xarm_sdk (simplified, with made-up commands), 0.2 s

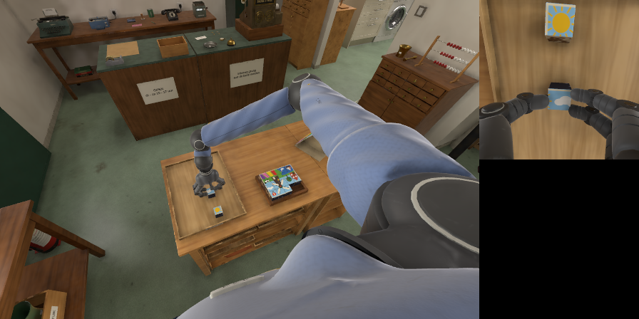R 675 -157 44, 0 0 -100, 14 99 0, 32, tips 0 -28 159, 15 27 160, -15 27 161. Base. Head -28 50. Camera 126 -42 959, 56 -30 -77, -47 -88 0
arm.set_servo_cartesian([674.5, -156.8, 44.4, -179.9, 0.1, 172.2])
arm.set_gripper_position(180)
arm.move_thumb(0.0, -27.6, 159.2)
arm.move_index(15.2, 27.1, 160.3)
arm.move_middle(-15.2, 27.1, 160.7)
base.move(0.0, 0.0, 0.0)
head.move(-27.9, 50.1)

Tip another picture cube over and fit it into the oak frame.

arm.set_servo_cartesian([674.5, -157.5, 43.5, -179.9, 0.1, 172.2])
arm.set_gripper_position(99)
arm.move_thumb(0.0, -23.9, 156.9)
arm.move_index(15.2, 23.6, 158.5)
arm.move_middle(-15.2, 23.0, 158.5)
